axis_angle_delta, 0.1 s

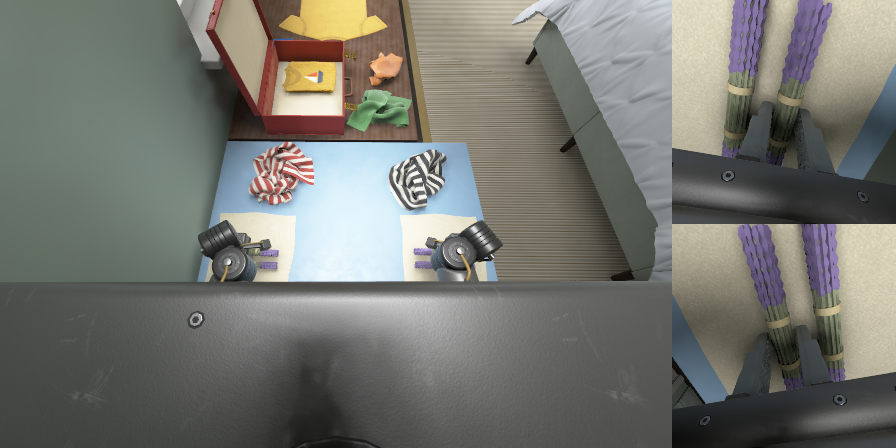R 329 -327 819, 0 0 -100, 100 -4 0, 24. L 332 264 819, 0 0 -100, -100 5 0, 23. Base. Head 0 66. Camera 109 0 1618, 41 0 -91, 0 -100 0

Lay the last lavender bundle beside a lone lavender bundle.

right position: 0.0 0.0 -0.1; gripper: 2.3
left position: 0.0 0.0 0.0; rotation: -0.99 0.10 0.09 0.1; gripper: 2.1
base: 0.0 0.0 0.0
